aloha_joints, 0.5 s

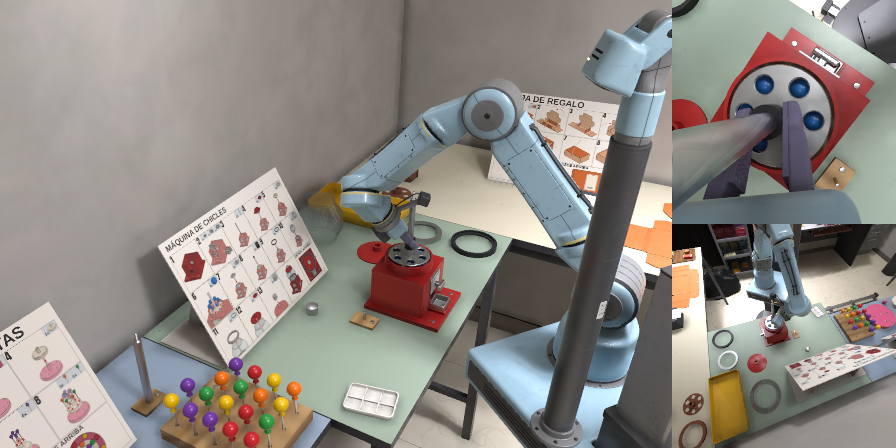R joints -37 35 8 103 -57 94 -51, 421 223 171, -7 -64 -76, -99 12 0, 23. Torso joints 510. Base. Camera -616 843 918, 80 -33 -50, -38 -92 0
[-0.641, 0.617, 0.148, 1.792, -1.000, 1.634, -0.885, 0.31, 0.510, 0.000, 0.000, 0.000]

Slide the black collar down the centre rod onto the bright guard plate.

[-0.643, 0.616, 0.149, 1.794, -0.999, 1.633, -0.883, 0.52, 0.510, 0.000, 0.000, 0.000]
